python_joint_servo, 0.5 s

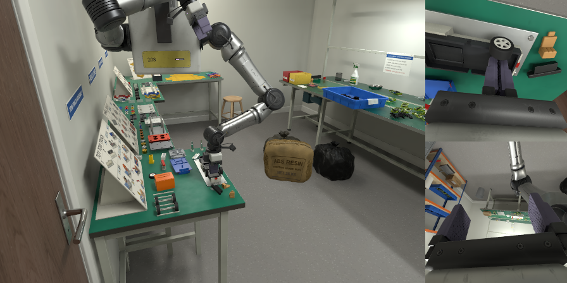R joints 103 -10 -64 122 89 -92 32, 207 166 647, 16 43 -89, -95 -16 -25, 94. L joints 12 44 -71 111 27 -74 -9, 236 197 52, -2 -1 -100, 97 24 -2, 2. Torso joints 566. Base. Camera 1332 155 674, -92 3 -40, 4 100 -1
right.servo_j([1.791, -0.174, -1.119, 2.131, 1.546, -1.598, 0.554])
right.gripper.move(0.094)
left.servo_j([0.210, 0.770, -1.239, 1.943, 0.476, -1.289, -0.156])
left.gripper.move(0.002)
torso.move(0.566)
base.move(0.000, 0.000, 0.000)

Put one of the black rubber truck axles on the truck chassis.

left.servo_j([0.204, 0.756, -1.243, 1.901, 0.467, -1.259, -0.165])
left.gripper.move(0.004)
